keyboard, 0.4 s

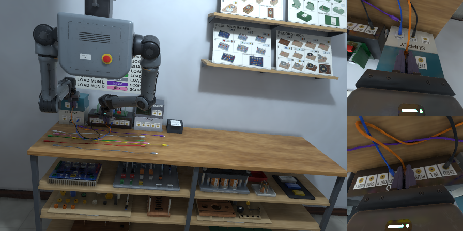R -412 693 1740, -2 90 43, -100 0 -6, 10. L -644 593 1727, -3 90 43, -100 0 -6, 10. Base. Camera 1549, 4 32 95, 99 -11 0

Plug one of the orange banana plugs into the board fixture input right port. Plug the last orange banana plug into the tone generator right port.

R> s1 z10 L> s1 z10
